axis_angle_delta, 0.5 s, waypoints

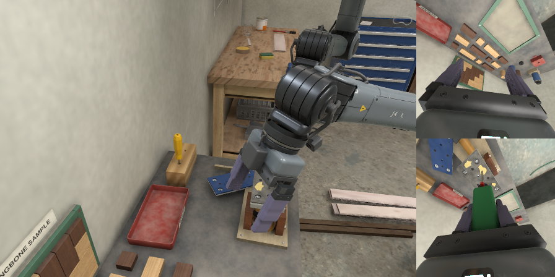R 305 73 1170, 25 28 -93, -76 65 0, 46. L 467 372 1192, 36 10 -93, -28 96 0, 94. Base. Camera 556 732 1564, -5 -84 -55, -100 6 0

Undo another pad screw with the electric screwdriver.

right position: 2.4 8.2 0.3; rotation: 0.82 -0.23 -0.53 0.3; gripper: 3.6
left position: 0.0 0.0 0.0
base: 0.0 0.0 0.0
